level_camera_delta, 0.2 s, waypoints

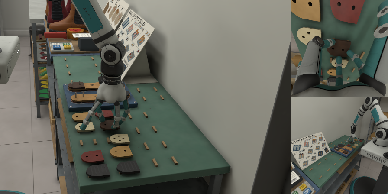R -76 603 1076, 0 100 0, 89 0 -45, 48, tips 0 -32 148, 110 -36 130, 19 25 148, -20 26 148, -112 -37 129. Base. Camera 641, 3 42 91, 100 -8 0

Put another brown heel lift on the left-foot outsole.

R497482504500500500486t500518492i501500499m486484491r511485492l500500500 B500499500
